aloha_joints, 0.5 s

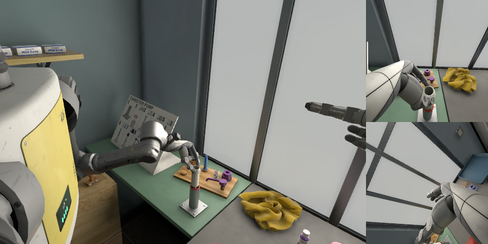R joints 46 32 4 106 -105 79 -88, 606 -80 1451, -3 100 -9, 91 -1 -41, 104, tips 9 -10 133, 25 112 135, 7 113 135, -11 113 131. L joints -10 30 -11 135 1 -76 86, 500 344 1061, 42 -38 -82, -66 -75 1, 14, tips 15 -29 134, 17 -70 135, 7 -48 68, -11 -46 60. Torso joints 919. Base. Camera 238 -372 1598, 25 88 -41, 97 -26 4
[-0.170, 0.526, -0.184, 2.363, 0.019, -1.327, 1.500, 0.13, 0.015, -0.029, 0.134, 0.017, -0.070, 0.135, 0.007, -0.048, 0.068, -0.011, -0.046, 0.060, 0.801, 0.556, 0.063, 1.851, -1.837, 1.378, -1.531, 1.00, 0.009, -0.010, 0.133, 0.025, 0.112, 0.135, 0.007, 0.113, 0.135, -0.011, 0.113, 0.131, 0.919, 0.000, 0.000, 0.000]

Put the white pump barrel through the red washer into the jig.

[-0.179, 0.517, -0.187, 2.339, 0.007, -1.294, 1.496, 0.00, 0.016, -0.046, 0.129, 0.019, -0.053, 0.130, 0.007, -0.048, 0.068, -0.011, -0.046, 0.060, 0.801, 0.556, 0.063, 1.851, -1.837, 1.378, -1.531, 1.00, 0.009, -0.010, 0.133, 0.025, 0.112, 0.135, 0.007, 0.113, 0.135, -0.011, 0.113, 0.131, 0.919, 0.000, 0.000, 0.000]
